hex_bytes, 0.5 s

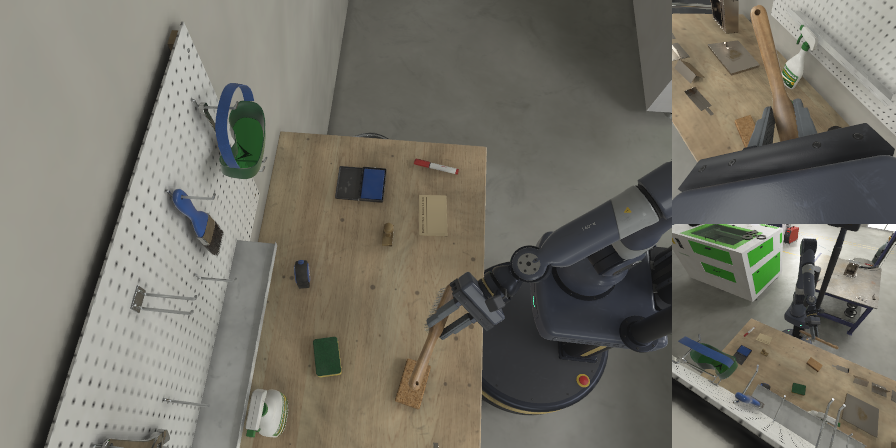R 141 1078 233, -77 48 -43, -64 -55 53, 29. Camera 2298, -6 91 40, 100 7 0

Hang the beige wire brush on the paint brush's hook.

A5CDA377E4157B3A5DFFF
